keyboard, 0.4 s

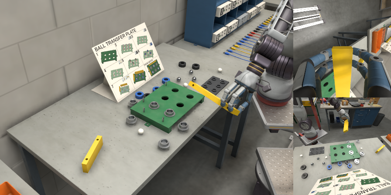R 325 671 875, -48 81 -35, -66 -59 -46, 43, tips 19 -28 145, 18 30 146, -18 30 146, -18 -29 146. Base. Camera 892, 1 58 81, 100 -1 0

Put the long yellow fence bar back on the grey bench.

> a74 f2 s64 k6 e5 j9 x15
